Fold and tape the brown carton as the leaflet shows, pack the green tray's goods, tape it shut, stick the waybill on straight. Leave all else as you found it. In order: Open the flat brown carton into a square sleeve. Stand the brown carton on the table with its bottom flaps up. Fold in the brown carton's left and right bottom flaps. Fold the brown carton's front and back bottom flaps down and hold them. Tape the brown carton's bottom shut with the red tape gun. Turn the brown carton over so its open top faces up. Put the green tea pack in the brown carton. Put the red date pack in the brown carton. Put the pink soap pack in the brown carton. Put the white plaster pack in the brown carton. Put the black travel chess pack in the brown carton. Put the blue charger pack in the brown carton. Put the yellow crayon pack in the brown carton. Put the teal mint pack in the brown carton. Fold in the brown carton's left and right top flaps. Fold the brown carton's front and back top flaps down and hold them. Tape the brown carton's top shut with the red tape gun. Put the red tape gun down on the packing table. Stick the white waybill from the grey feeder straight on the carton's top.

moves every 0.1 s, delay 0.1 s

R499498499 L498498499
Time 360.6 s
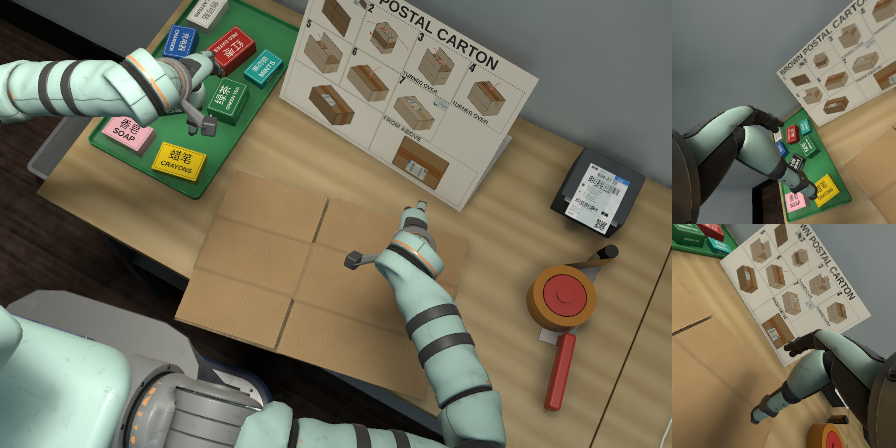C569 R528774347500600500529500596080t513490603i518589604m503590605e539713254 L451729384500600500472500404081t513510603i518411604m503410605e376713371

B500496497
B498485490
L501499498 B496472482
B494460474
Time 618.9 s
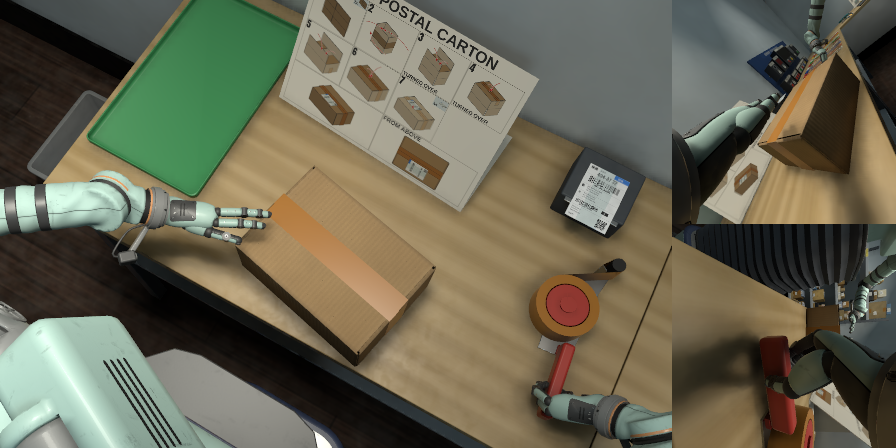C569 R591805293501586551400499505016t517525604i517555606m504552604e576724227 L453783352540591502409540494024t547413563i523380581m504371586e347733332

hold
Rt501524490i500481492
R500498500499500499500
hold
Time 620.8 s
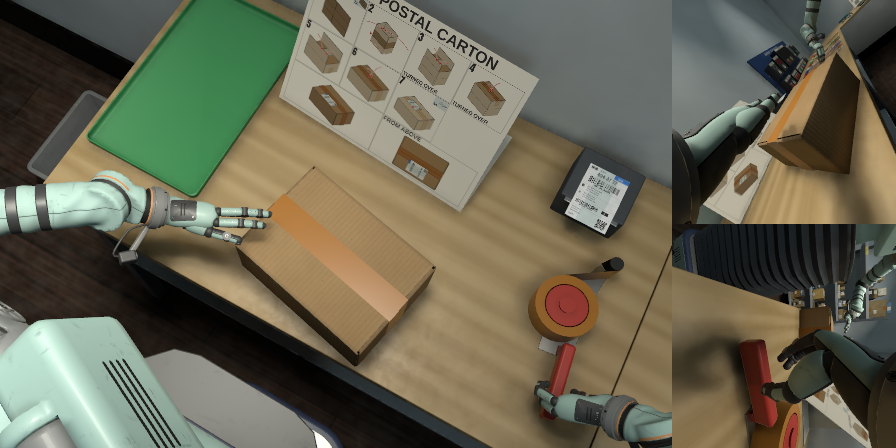C569 R592793291504586550400500507041t515512604i518567606m504565605e578714221 L453783352540591502409540494024t547413563i523380581m504371586e347734332

R500476508503508506500
R501487513504512507500m500501500
R502493517504514508500t499500500
R502495518505515508500
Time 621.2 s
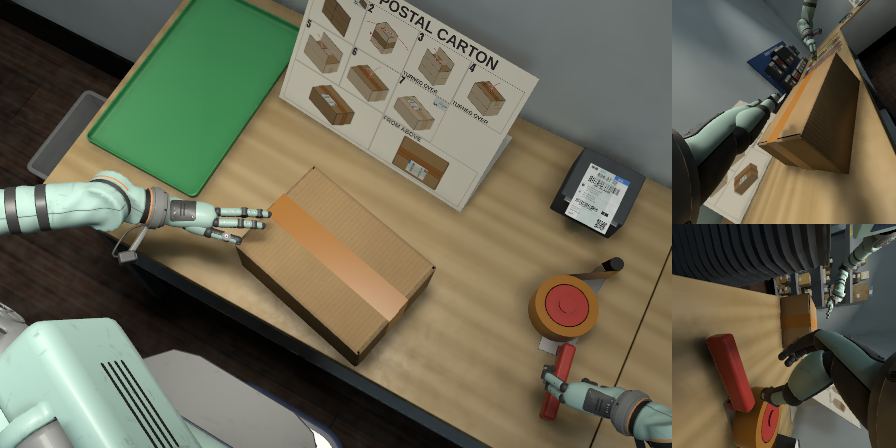C569 R592786297504584554403489523045t513510604i518568606m504568605e578713220 L453783352540591502409540494024t547413563i523380581m504371586e347734332

R502496518505515508500
R502496517505515508500
R501496518505515508500
R501496518505516508500
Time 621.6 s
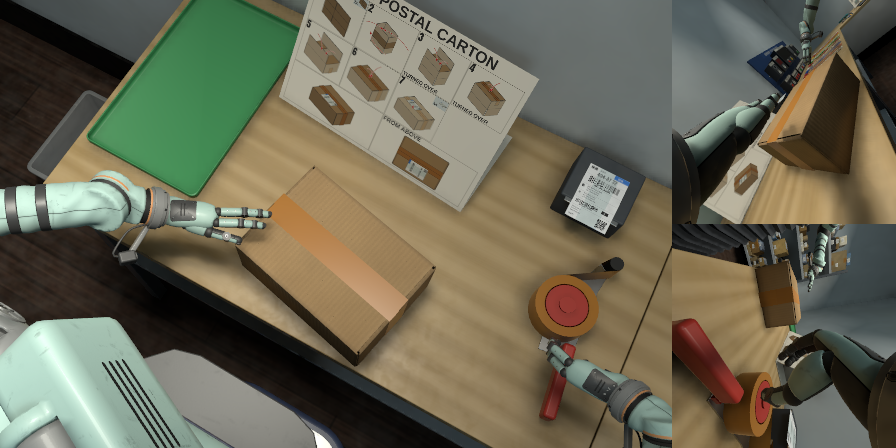C569 R593785305506581558414475544044t513511604i518568606m504568605e577718220 L453783352540591502409540494024t547413563i523380581m504371586e347734332

R501496518506516508500
R502496517505515507500
R502496518505515507500
R501496518506515508500
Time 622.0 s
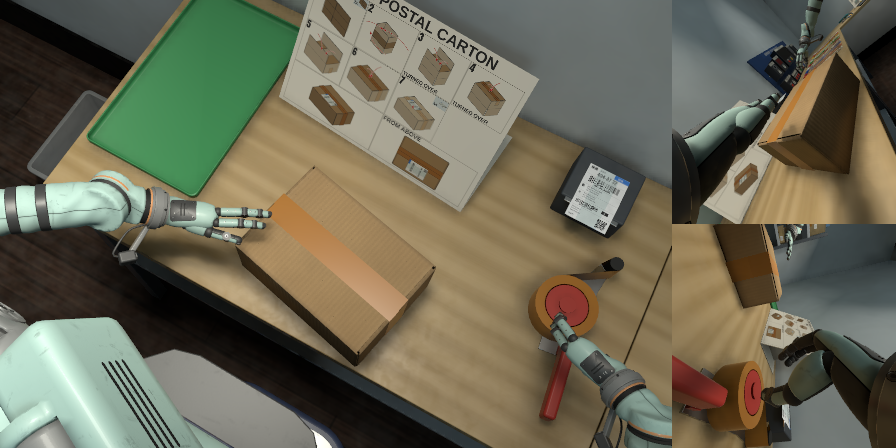C569 R594784314510578562430462560044t513511604i518568606m504568605e576722219 L453783352540591502409540494024t547413563i523380581m504371586e347734332

R501495518506515508500
R501496518505515508500
R501496518505516508500
R502496518505516508500
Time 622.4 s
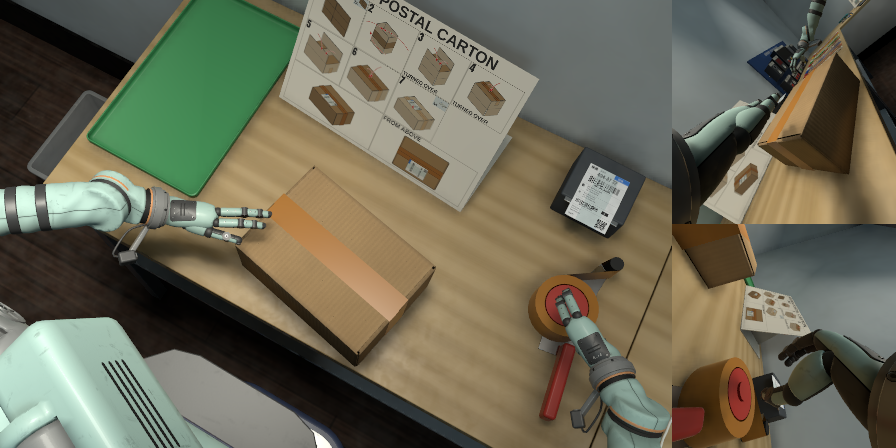C569 R595782322515575564452449571044t513511604i518568606m504568605e574728220 L453783352540591502409540494024t547413563i523380581m504371586e347734332

R501496518505515507500
R501495518505515507500
R501495518505515508500
R502495518505516508500
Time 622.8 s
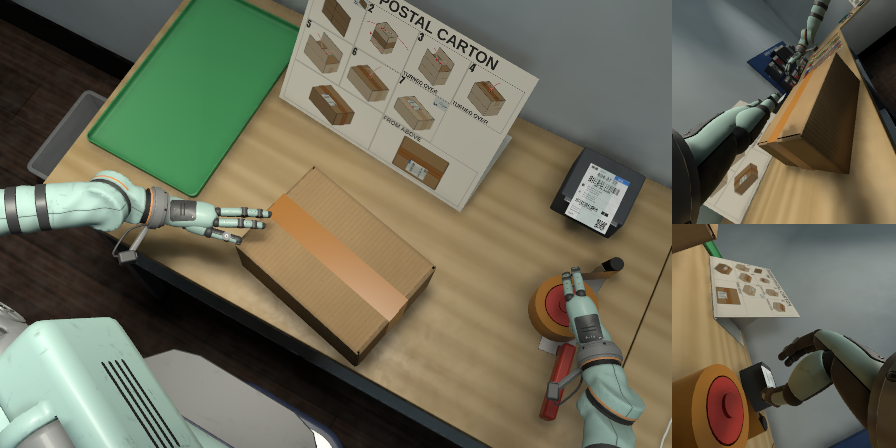C569 R596781331521573565476439576044t513511604i518568606m504568605e571736222 L453783352540591502409540494024t547413563i523380581m504371586e347734332

R502496518505516508500
R501496518505515507500
R501495519505515507500
R501495519505516508500
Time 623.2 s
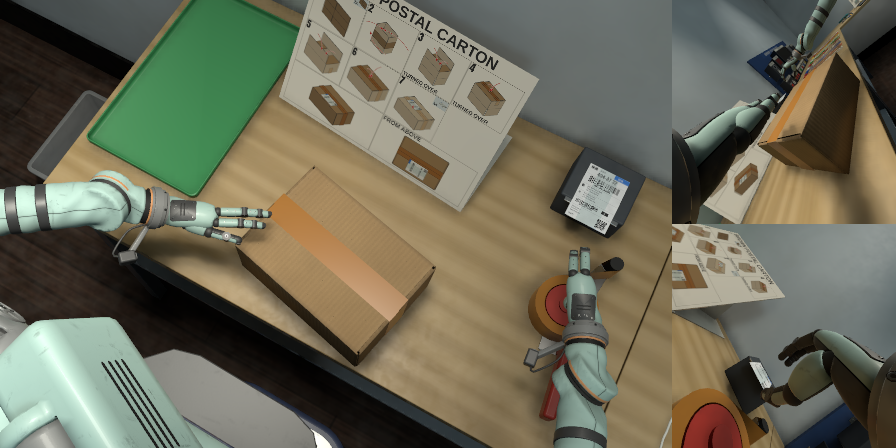C569 R598780339527571564501433574044t513511604i518568606m504568605e564746226 L453783352540591502409540494024t547413563i523380581m504371586e347734332

R501495519505516508500
R502495518505515507500
R502495518505515507500
R501496517505515507500
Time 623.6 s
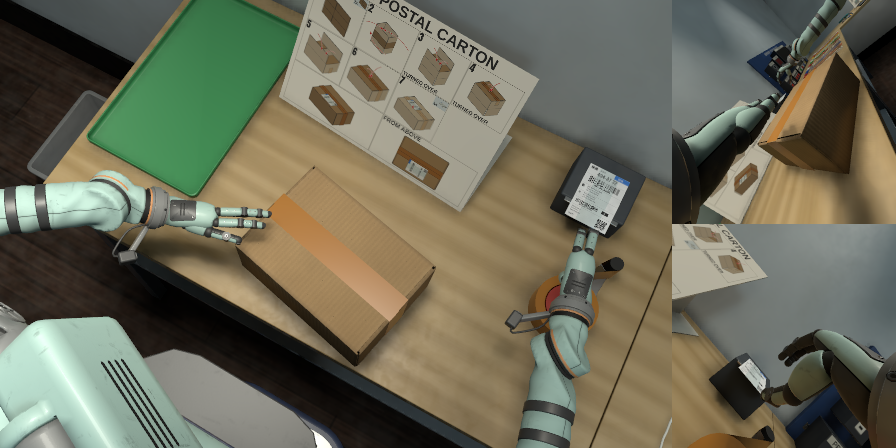C569 R599779347533571562527430566044t513511604i518568606m504568605e553758236 L453783352540591502409540494024t547413563i523380581m504371586e347734332

R500497510503509504500
R499498503501503501500
hold
R500498499
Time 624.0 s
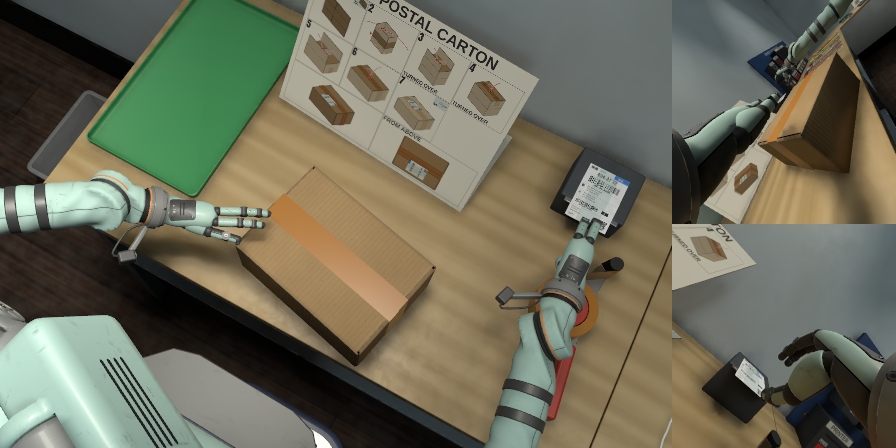C569 R599778350535571561535430562044t513511604i518568606m504568605e548761241 L453783352540591502409540494024t547413563i523380581m504371586e347734332

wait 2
R500499499
R500499498
hold
R500498498
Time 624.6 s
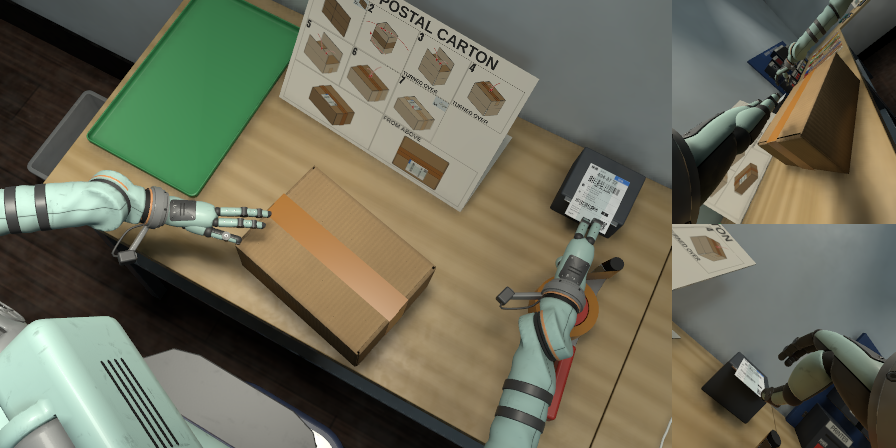C569 R599778350535571561535429562044t513511604i518568606m504568605e548761241 L453783352540591502409540494024t547413563i523380581m504371586e347734332

hold
hold
R507516508t500505500i500495500m500495500
R515533517
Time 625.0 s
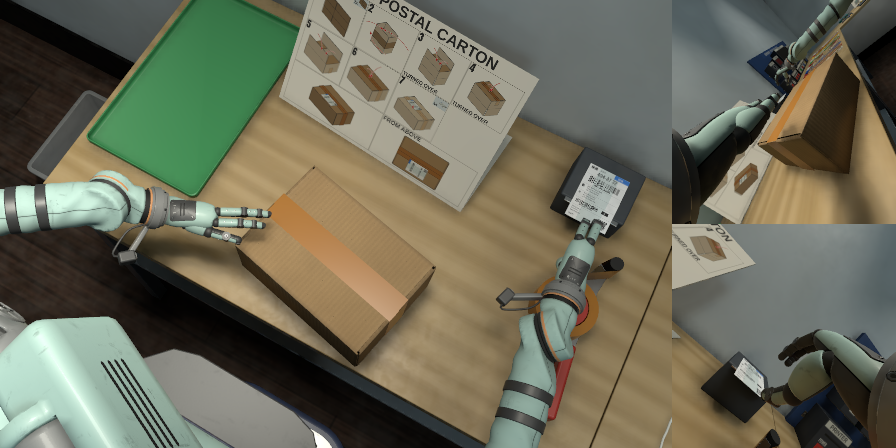C569 R599779350535571561535429562044t513511604i518568606m504568605e547761243 L453783352540591502409540494024t547413563i523380581m504371586e347734332

R516532520500501500500t500505500i500495500
R514524520t500504500i500496500m500496500
R511513519t500506499i500494499m500498500
R510504517t500501500i500498500
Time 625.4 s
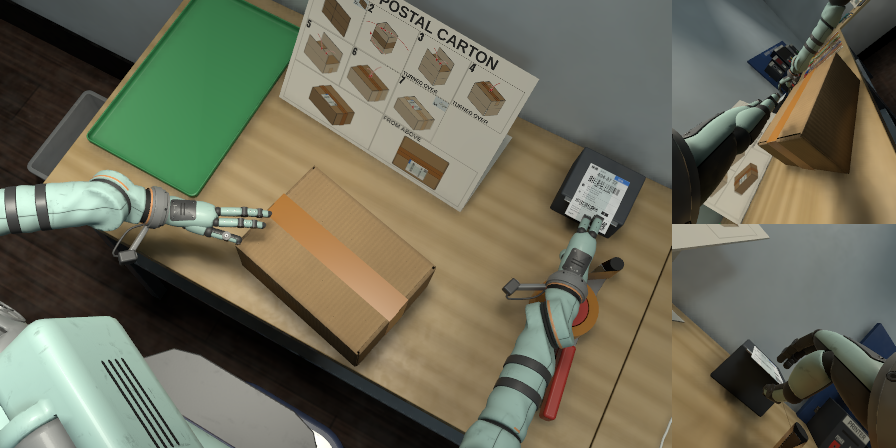C569 R606792360536571561535429561033t513516605i518562606m504562605e545756261 L453783353540591502409540494024t547413563i523380581m504371586e347734332

R509500514t500505499i500496499m500498500 L499498498
R507499512t500499500i500502500m500499500
R504498507
R501497502500500500500
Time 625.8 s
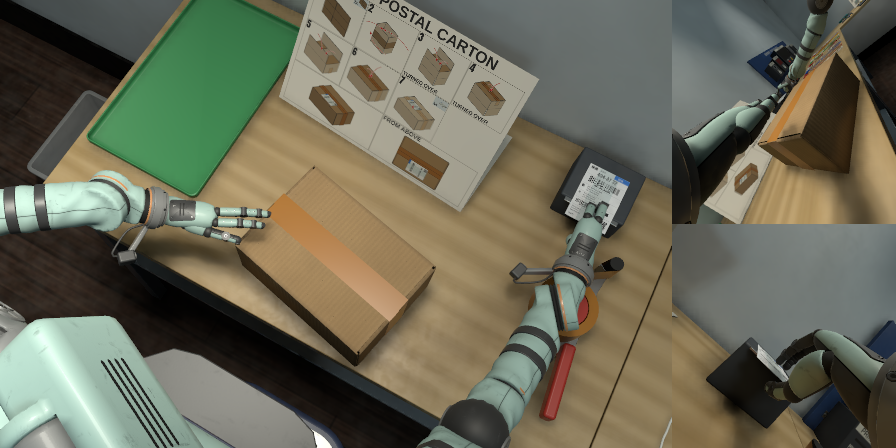C569 R609793366536571561535429561028t513519604i518559605m504560605e547746274 L453783352540591502409540494024t547413563i523380581m504371586e347734332

Ri500501500
hold
hold
hold
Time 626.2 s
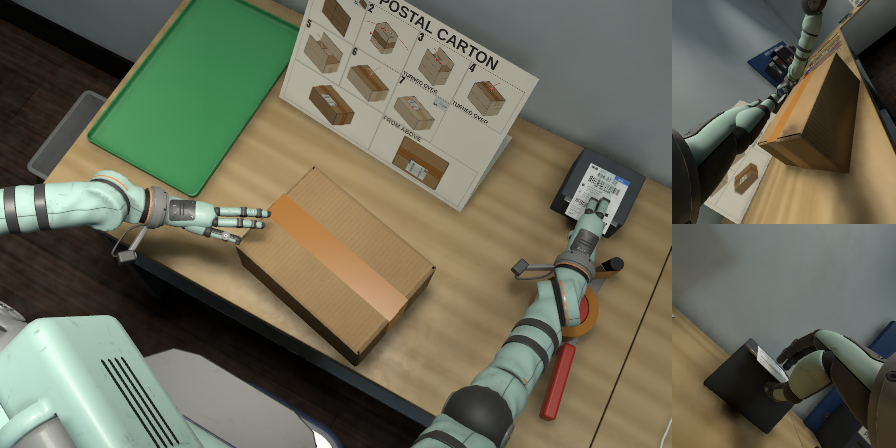C569 R610793366536571561535429561030t513518604i518561605m504560605e547746274 L453783352540591502409540494024t547413563i523380581m504371586e347734332

R500498498
R500498497
hold
R499498498
hold
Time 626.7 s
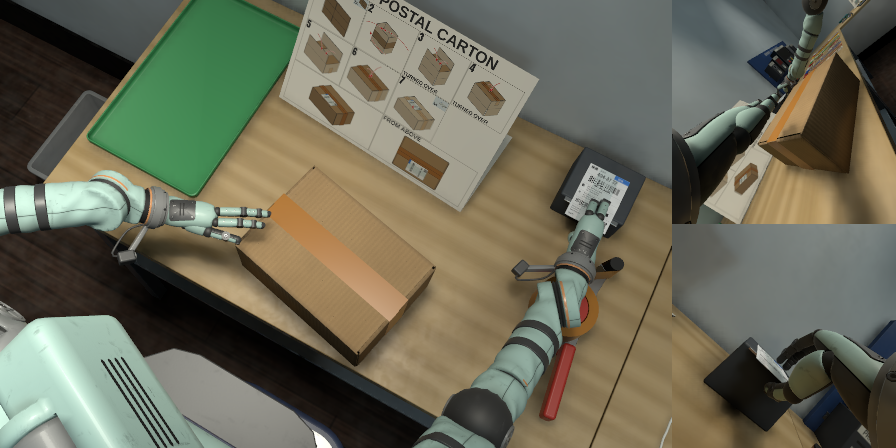C569 R610793366536571561535429561030t513518604i518561605m504560605e547747273 L453783352540591502409540494024t547413563i523380581m504371586e347734332

hold
Rt500504500i500496500m500495500
hold
Ri500496500
Rt500503500i500496500m500495500
